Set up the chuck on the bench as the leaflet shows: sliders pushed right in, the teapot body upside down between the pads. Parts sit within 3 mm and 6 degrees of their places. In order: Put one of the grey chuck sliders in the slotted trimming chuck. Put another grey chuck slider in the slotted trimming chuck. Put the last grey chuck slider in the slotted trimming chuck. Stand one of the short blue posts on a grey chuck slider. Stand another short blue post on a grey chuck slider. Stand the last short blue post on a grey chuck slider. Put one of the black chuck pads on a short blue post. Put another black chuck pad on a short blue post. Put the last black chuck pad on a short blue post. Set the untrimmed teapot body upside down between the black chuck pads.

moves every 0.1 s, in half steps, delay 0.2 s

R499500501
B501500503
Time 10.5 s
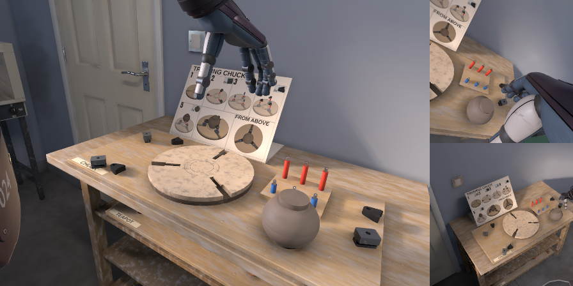C523 R507520344500600500583500555080t513490603i518589604m503590605r489590602l476588586e517449277

B502502511
B505504523
B508506535
B510507546
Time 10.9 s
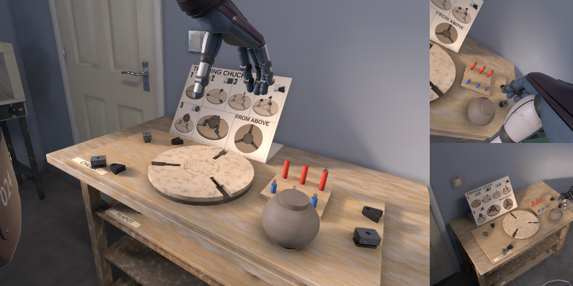C523 R505520348500600500582500558080t513490603i518589604m503590605r489590602l476588586e518449280

B511509555
R498500501 B513511563
B514512569
B515513575
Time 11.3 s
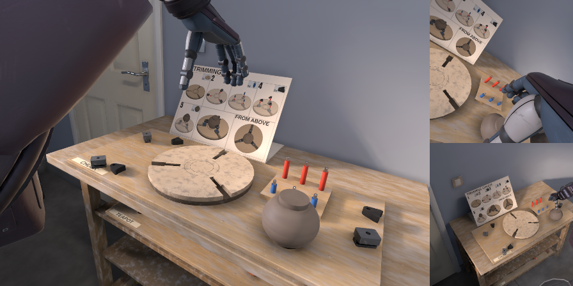C523 R497520362500600500573500568080t513490603i518589604m503590605r489590602l476588586e519449294

B516513578
B517514579
B516514579
B515513577
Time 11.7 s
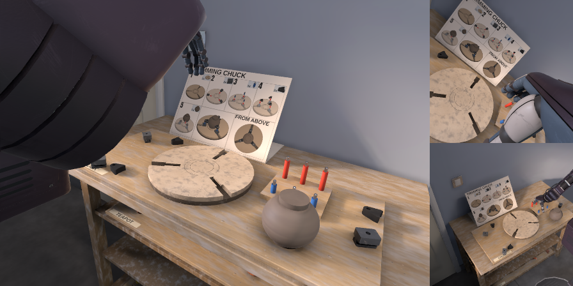C523 R480520383500600500556500583080t513490603i518589604m503590605r489590602l476588586e516449321

B515512572
B514511567
B512510559
B510508551
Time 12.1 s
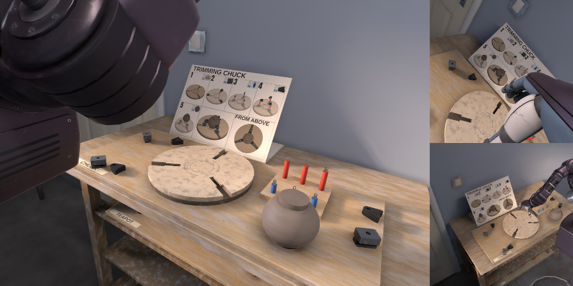C523 R458520400500600500536500593080t513490603i518589604m503590605r489590602l476588586e507449348

B509507541
B507505529
B504503517
hold
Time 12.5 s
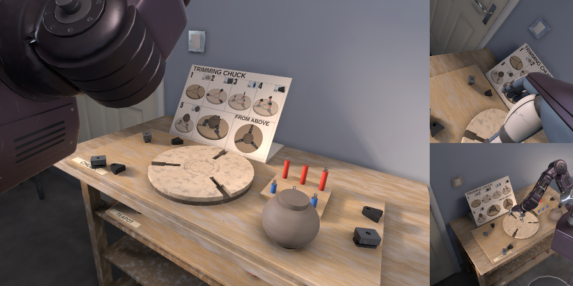C523 R442520408500600500522500597080t513490603i518589604m503590605r489590602l476588586e498449365

hold
hold
hold
hold
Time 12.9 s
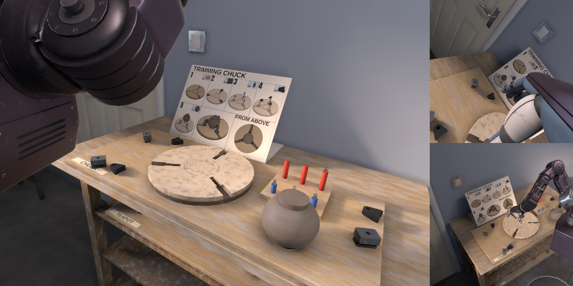C523 R440520408500600500520500598080t513490603i518589604m503590605r489590602l476588586e496449368

hold
E490503
E464511
E431522
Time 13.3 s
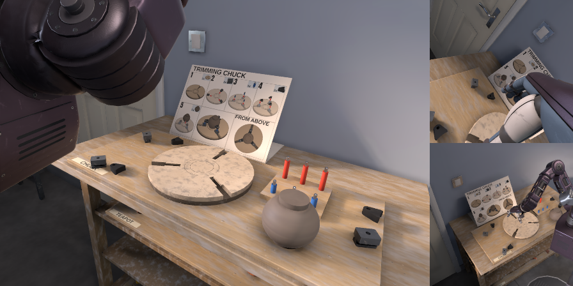C523 R440520409500600500520500598080t513490603i518589604m503590605r489590602l476588586e496449368

E403531
E390535
E398533
E425524
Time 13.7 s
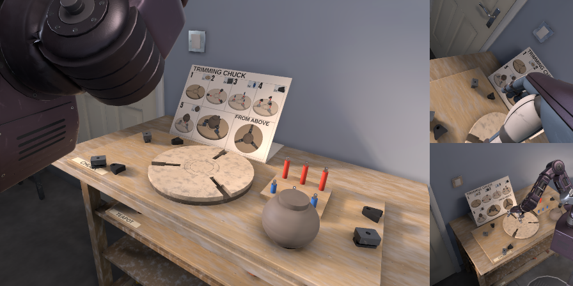C523 R440520409500600500520500598080t513490603i518589604m503590605r489590602l476588586e496449368

hold
hold
hold
hold
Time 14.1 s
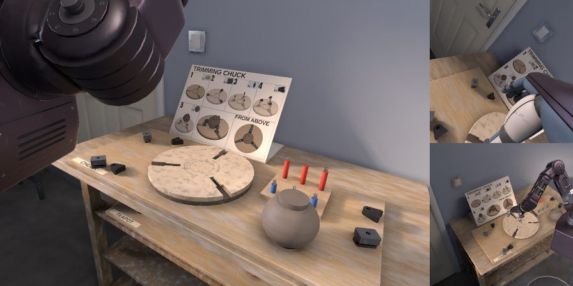C523 R440520409500600500520500598080t513490603i518589604m503590605r489590602l476588586e496449368

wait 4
Ri501500500r500493501l500499501
Rm501500500r500468497l501483506
Ri502500500m502500500r501447475l505456499
Rr502455458l506448476
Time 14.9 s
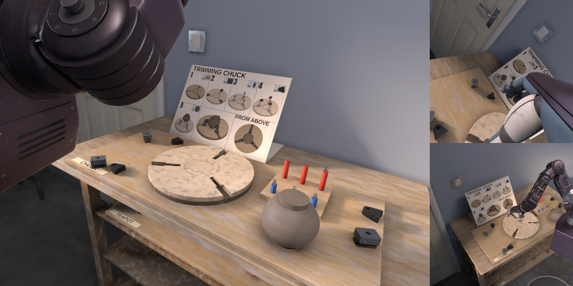C523 R440520409500600500520500598080t513490603i518589604m504590605r489578603l477583588e496449368

Rr501477462l504465460
Rr501496479l501489469
Rr500499494l500501486
Rr500500498l500500495
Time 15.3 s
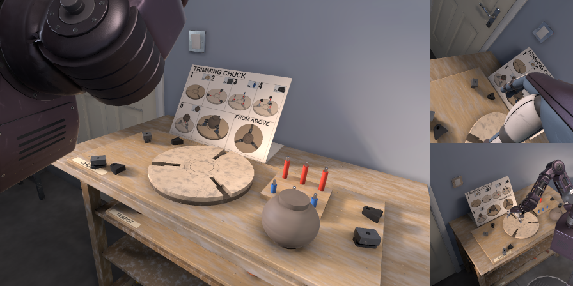C523 R440520409500600500520500598080t513490603i520589604m505590605r491533562l482532559e496449368

R498510508500498500500t500511501i500492501m500488500r500500496
R498526527500492500500t500512501
R500548552500486500500t500507501m500490500l501500499
R502568570500482500500t500504500i500495500
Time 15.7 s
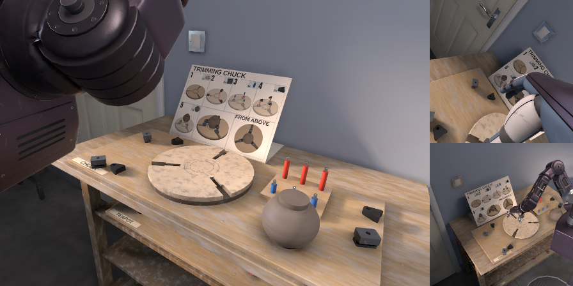C523 R440521410500600500519500598076t513495604i520584605m505583605r491533557l482532551e496449368

R502580582500478500500t500505500i500497500m500498500
R502584586502476499500t500514501i500494501m500494500r500501498l500500498
R501584587502476499500t500504500i500498500m500498500r500501500l500501500e514592555
R501584584502478499500t500496500i500500499m500502500
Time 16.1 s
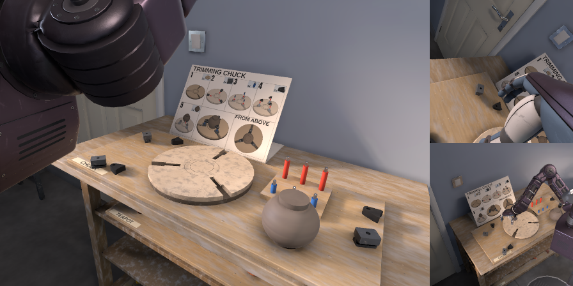C523 R441537427500600499504501600058t513505605i520577606m505576605r491534555l482533550e497463381

R502584586501478502500i500501499r500500501l500500501e512604545
R502584586501476502500i500501500e510610539
R502584586503476501500e500610533
R502584586503478501500
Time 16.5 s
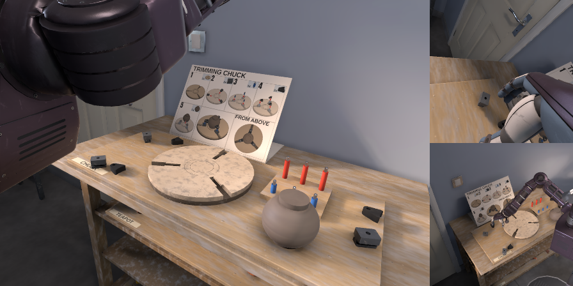C523 R442552442500600499490501599062t513502605i520577605m505577605r491534555l482533550e499478388

R502584586502478499500
R501580584502478499500
R501570573503480501500
R500556559503484501500
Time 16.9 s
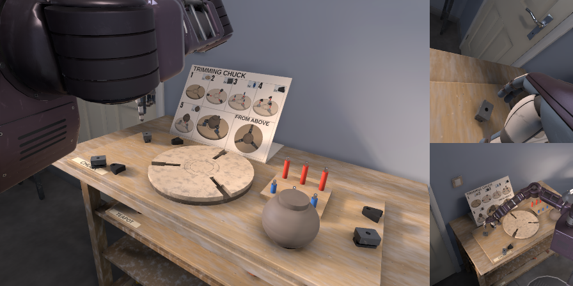C523 R443571462501600499472501596063t513501605i520577605m505577605r491534556l482533550e493502395

R500534538503490501500
R499514517
R498502504
hold
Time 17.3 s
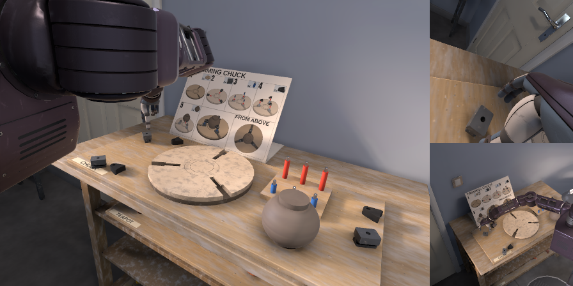C523 R443579470500600499465501594063t513501605i520577605m505577605r491534556l482533550e487513396

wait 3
R496498498
hold
R498498497
hold
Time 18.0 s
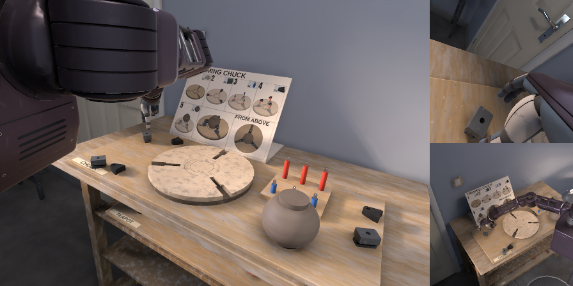C523 R443579470500600500465500594063t513501605i520577605m505577605r491534556l482533550e487513396

hold
hold
R496522498t500503500i500495500m500495500
R496544498500498500500
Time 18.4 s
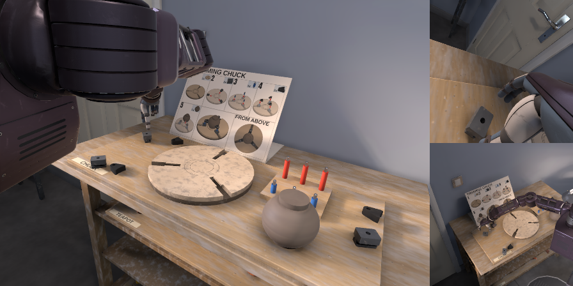C523 R443579470500600500465500594063t513501605i520577605m505577605r491534556l482533550e487513396

R496554498m500495500
R497546499t500503500i500495500m500495500
R498528497i500495500m500495500
R499510498t500503500i500495500m500495500
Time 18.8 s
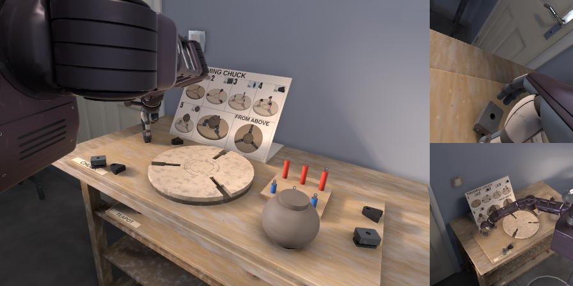C523 R442587470500600500464500593055t513504605i520572605m505572605r491534556l482533550e485518396

Rt500503500i500495500m500495500
Rt500503500i500495500m500495500
Rt500503500i500495500m500495500
Rt500503500i500495500m500495500
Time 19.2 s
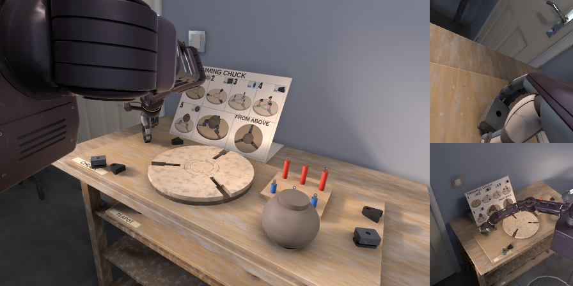C523 R442590470500600500464500593046t513507605i520566605m505566605r491534556l482533550e483521395

Rt500504500i500495500m500495500
Rt500504500i500495500m500495500
Rt500501500i500499500m500499500
Rt501512498i500495499m500495498r500500499l500500499
Rt502524495i499490497m500490496r500500497l501500498
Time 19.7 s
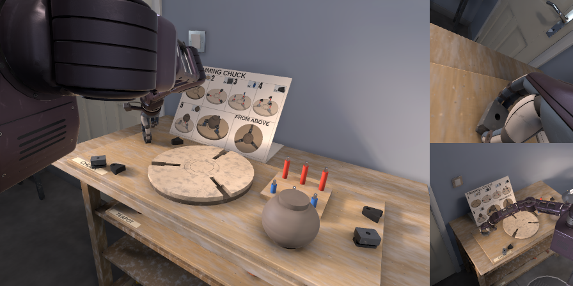C523 R442590470500600500464500593037t513509605i520560606m505560606r491534556l482533550e483521395

Rt502532491i498485495m500486494
Rt502530492l501500498
R500486493500496500500t502531491i498483495m499484494r500500498l501500498e510480501
R503466482502490499500r500500498
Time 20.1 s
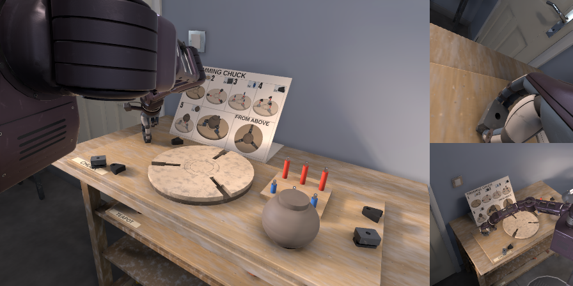C523 R442590470500600500464500593034t513512604i520559605m506559605r492534553l482533548e483521395

R512456459503476498500r500500498l500500498
R522464430504460495500
R530474408504446495500r500500498l500500498
R531478400504440495500
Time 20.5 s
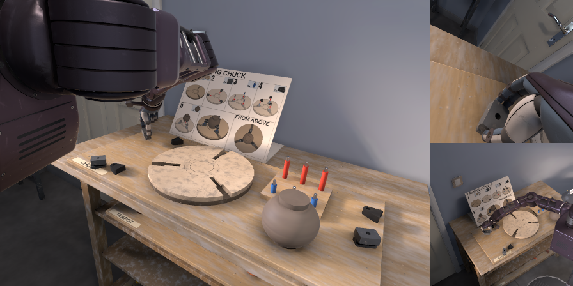C523 R444584465501600502454499589034t513512605i520559605m505559605r492534551l482533546e490514395

R531482400504440495500
R530482401506440494500r500501498l500501499e580478459
R530486401506440494500e574484456
R530490401504440495500
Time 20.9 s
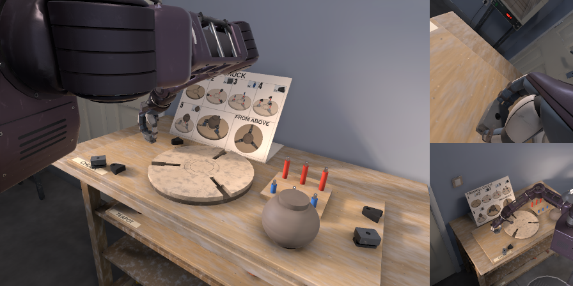C523 R452580443504600507419499559034t513512605i520559605m505559605r492534549l482533544e513507387

R531494400505440497500
R531498400505440497500
R525506413506448498500r500501499l500501499
R516518440504462500500
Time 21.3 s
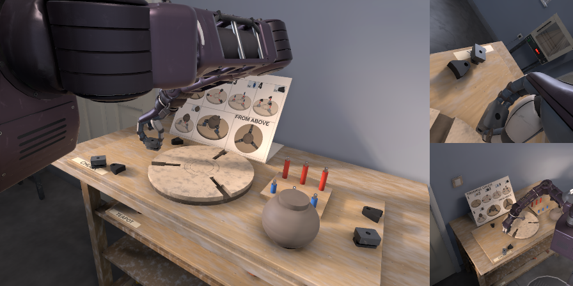C523 R458578426503599513404499527034t513512605i520559605m505559605r492535548l482534544e524507379

R507520467500480500500
hold
hold
R499500498
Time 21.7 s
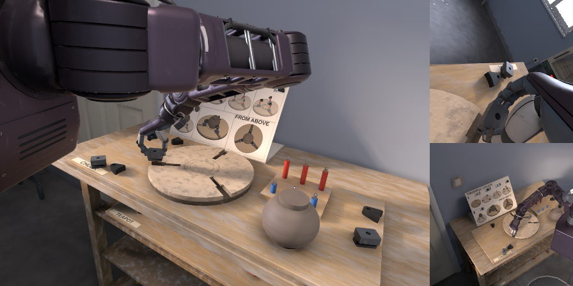C523 R461581416500599515400499504034t513512605i520559605m505559605r492535547l482535543e531511372

hold
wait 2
R498508501501498497500
R497514502
R497514499
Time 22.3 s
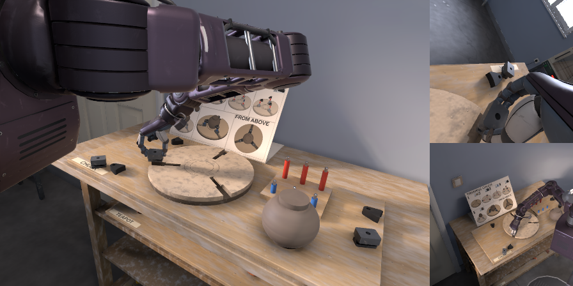C523 R461581416500599515400499504034t513512605i520559605m505559605r492535547l482535543e531512372

R497510499
R498506497
R497502495
R498500494497500499500
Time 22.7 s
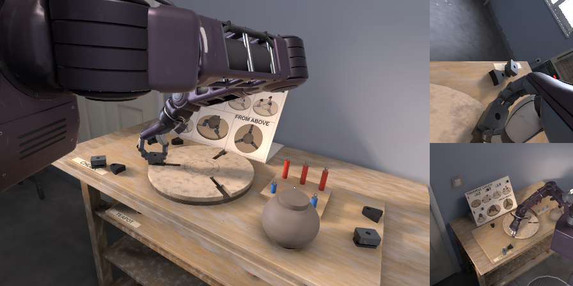C523 R461584416501599515400500504034t513512605i520559605m505559605r492535547l482535543e530513372

R498500497494500499500
R498506501488500500500
R499510506482500502500
R500512507479500504500e482516516
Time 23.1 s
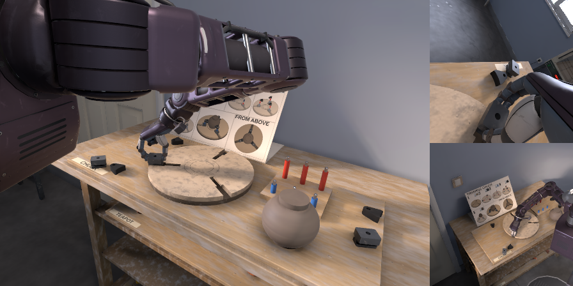C523 R461584415501599512400501504034t513512605i520559605m505559605r492535547l482535543e530513373

R502522506479500504500
R503524505485500502500
R504524502492498503500
R512526500
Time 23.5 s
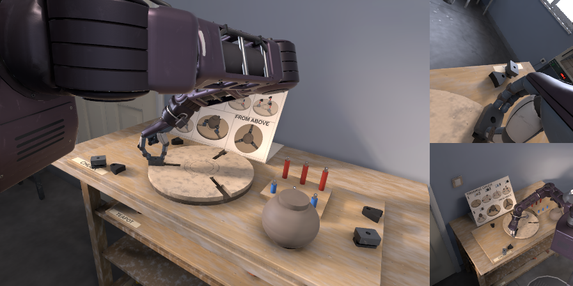C523 R461584416498600500400498504026t511516604i519554604m505556604r492535547l482535543e527515375

R519524497
R533524496498500497500
R544524498
R554524499498500494500
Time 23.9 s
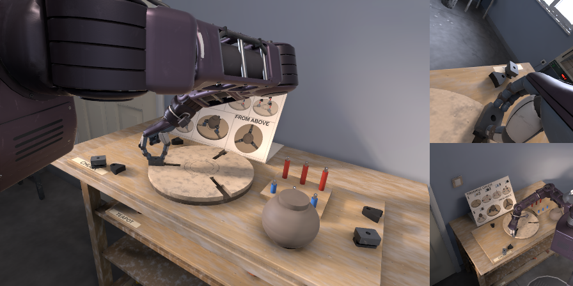C523 R462584416497600498400497503026t512519603i519557605m505559605r492535547l482535543e528516375

R557524497
R548524498
R537524498
R528524499
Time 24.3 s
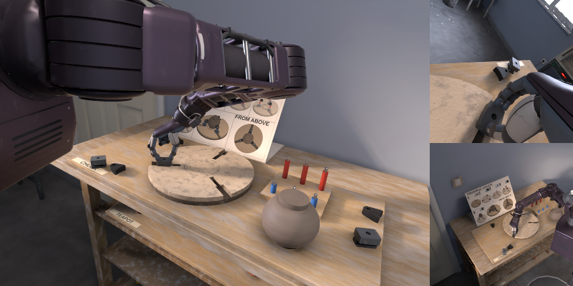C523 R469584416498600499400498503026t512521603i519558605m506561605r492535547l482535543e531517371

R523524499
hold
hold
R514524500
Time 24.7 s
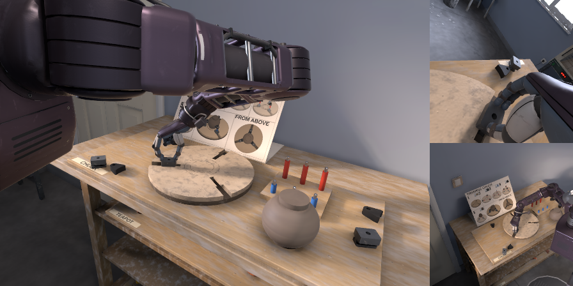C523 R472584416497600499400498503026t512521603i519559605m506562605r492535547l482535543e532517369

hold
hold
R523522499
R532520499
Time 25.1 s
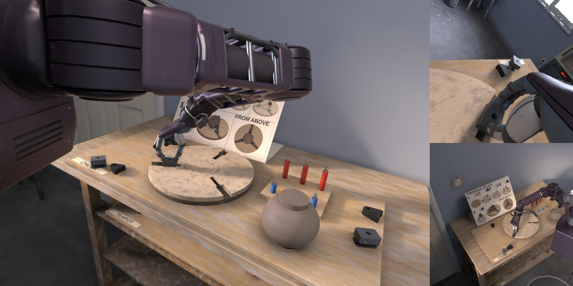C523 R472584416498600498400498503026t512521603i520559605m506561605r492535547l482535543e533517369

R531520500
hold
hold
hold
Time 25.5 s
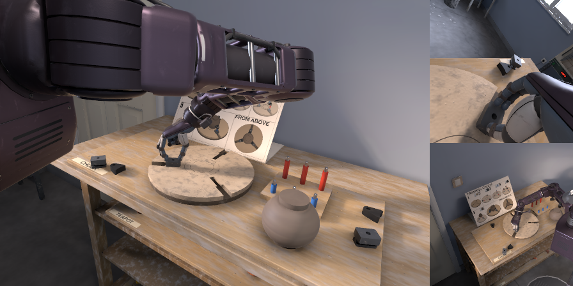C523 R475584416498600498400498503026t512521603i520559605m506562605r492535547l482535543e534517368

Rt502518494i499486496m499484495
Rt501506499i500497499m500494499r500499503l501499502
Rt500491501i500509500m500506500r500499507l500499504
Rt500485501i500513500m500510500l501498506
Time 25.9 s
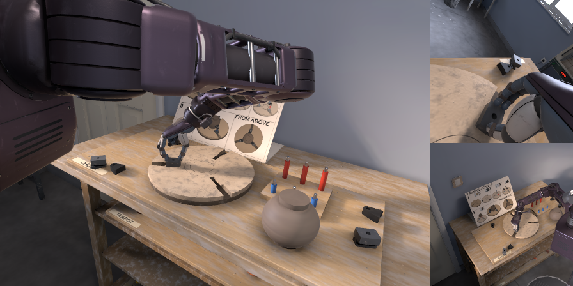C523 R475584416498600498400498503026t513522603i520560605m506562605r492535548l482535543e534517368

Rt500481501i500513500m500510500r500499504l500499505
Rt500489500i500511500m499508501r500500502
Rt500497500i501509500m499506501r500500502
R497518499498500494500i501509500
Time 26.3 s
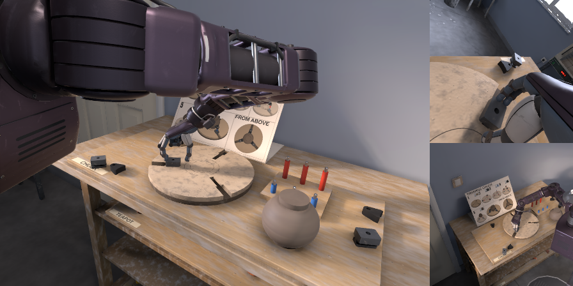C523 R477584416498600498400498504049t513507604i519569605m506571604r492534554l482533549e534517367

Rm500501501
Ri501510501m501497500
R499502498
R497476499i501511501e504474500
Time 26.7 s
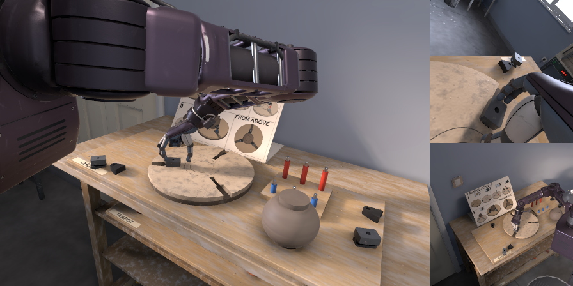C523 R477584416498600498400498504053t513506604i520570604m505575605r492534556l482533550e534517368

R478456502501512497500i499500500m500498500
R446464501501532497500i499494500
R422482500501546497500
R414494502502550499500i500496500
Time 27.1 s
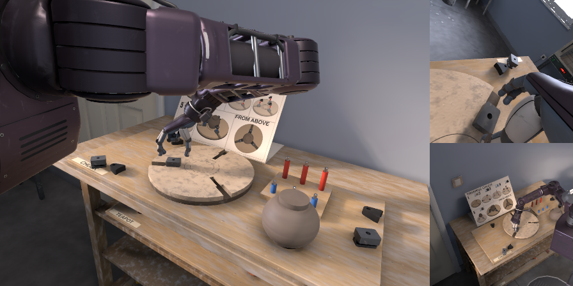C523 R475580416500600497400500509056t513506604i520578605m506572605r492534556l482533550e534513368

R415498504502550499500i500498500
R420500501500546500500
R422500500501544502500
R420500501503546501500
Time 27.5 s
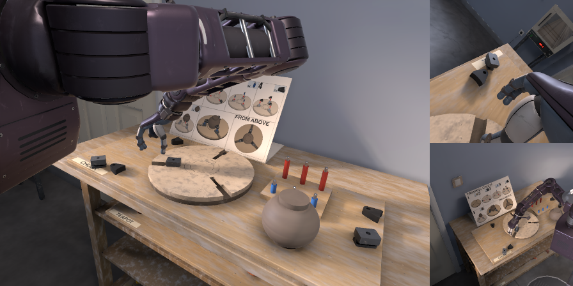C523 R456579417501600498411502545053t513506604i520572605m505572605r492534556l482533550e526504377

R412502503502554499500e460582527
R403502507503562501500e440586536
R396500507503566501500e410574545
R397500506504562500500e392556547
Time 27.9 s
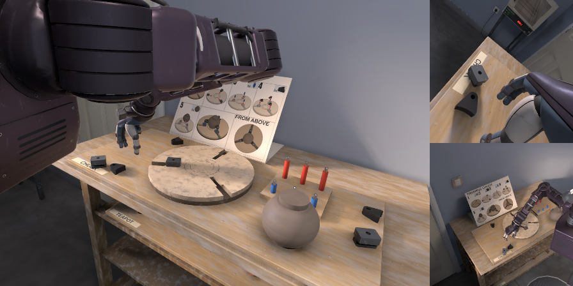C523 R441579417501600498428502570053t513506604i520572605m505572605r492534556l482533550e520511382

R411500504503554501500e400542537
R433500502503542501500e414518528
R464500499502522499500e447502517
R486500497502508499500
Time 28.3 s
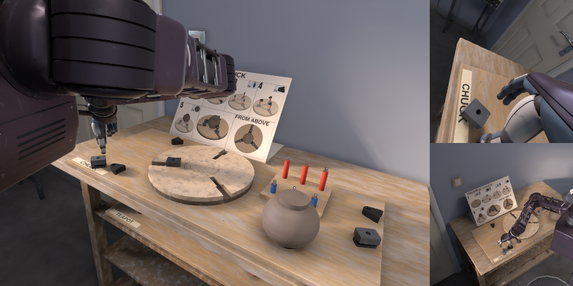C523 R422579419500600500461500592053t513506604i520572605m505572605r492534556l482533550e501523390

R499500498
hold
hold
hold
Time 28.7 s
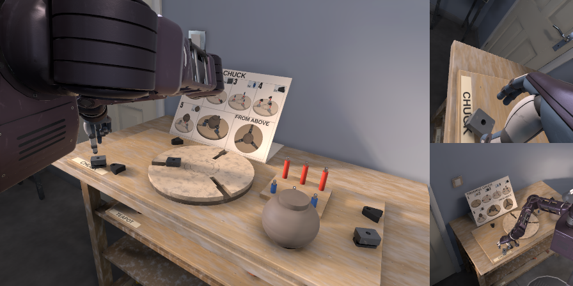C523 R419579419500600501468499595053t513506604i520572605m505572605r492534556l482533550e494523393

hold
R500502500
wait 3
R499524498t500506500i500495500m500495500
R499546498497502499500
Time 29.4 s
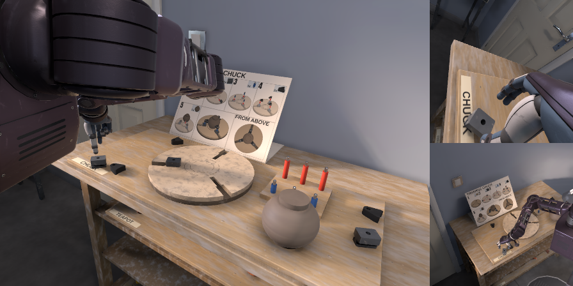C523 R420579419500600501467499595053t513506604i520572605m505572605r492534556l482533550e495523393

R498554497i500495500m500495500
R496546498t500504500i500495500m500495500
R497530499t500504500i500495500m500495500
Rt500504500i500495500m500495500
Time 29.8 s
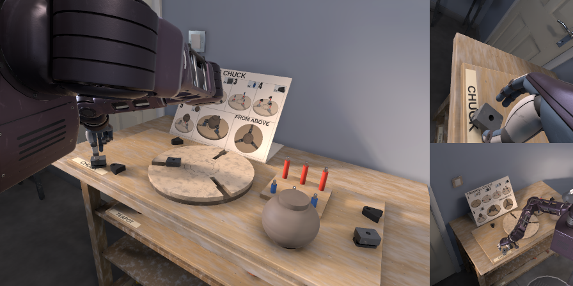C523 R420588419500600499468501595042t513512604i520567605m505567605r492534556l482533550e494530391

R499500498t500504500i500495500m500495500
Rt500504500i500495500m500495500
Rt500504500i500495500m500495500
Rt500504500i500495500m500495500
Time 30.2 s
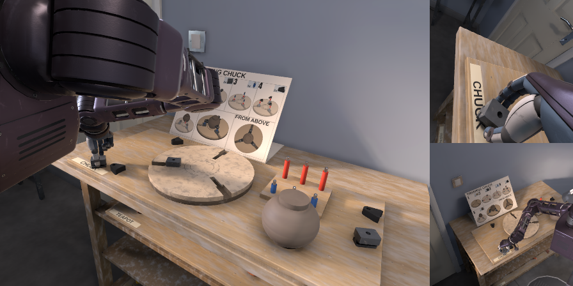C523 R420590419500600499468501595032t513516604i520561605m505561605r492534556l482533550e493531391

Rt500499500i500497500m500499500
Rt500511498i500496499m500496498r500500499
Rt502523494i499491497m499491496r500500497l500500498
Rt503531489i498487495m499487494l501500498
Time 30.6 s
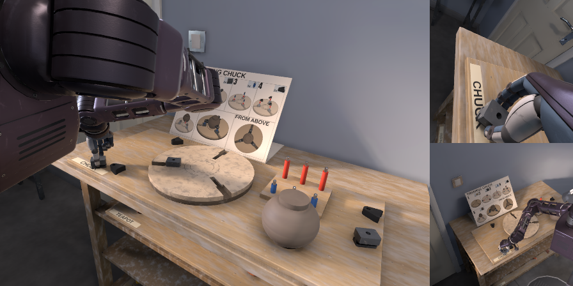C523 R420590419500600499468501595028t513517605i520557606m505557606r492534556l482533550e493531391

hold
R502486499500498500500t503529489i498485495m500485494r500500498l501500498
R508460502r500500498e516466507
R534446509500492500500r500500498l500500498
